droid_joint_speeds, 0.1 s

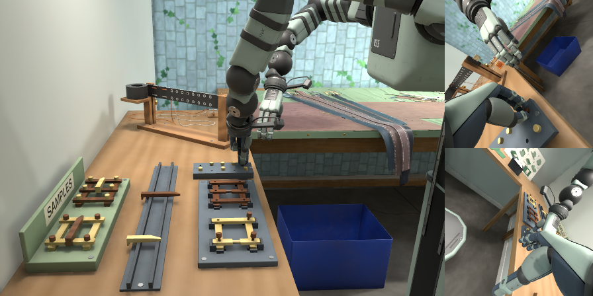R joints 105 77 46 131 31 2 -115, 328 -208 68, -1 0 -100, 36 93 -1, 81, tips 13 -10 103, 18 89 104, 3 90 105, -11 90 102. L joints 111 -23 8 92 -33 2 -58, 413 -85 29, -1 0 -100, -6 100 0, 0, tips 10 -32 105, 21 -46 106, 5 -42 104, -8 -34 53. Torso joints 817. Base. Camera 440 859 399, 3 -94 -34, -100 -3 1

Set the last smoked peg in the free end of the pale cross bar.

[0.00, 0.00, 0.00, 0.00, 0.00, 0.00, 0.00, 0.00, 0.000, 0.000, 0.000, 0.000, 0.000, 0.000, 0.000, 0.000, 0.000, 0.000, 0.000, 0.000, 0.00, 0.00, 0.00, 0.00, 0.00, 0.00, 0.00, 1.00, 0.012, -0.010, 0.001, 0.000, 0.000, 0.000, 0.000, 0.000, 0.000, 0.000, 0.000, 0.000, 0.000, 0.000, 0.000, 0.00]
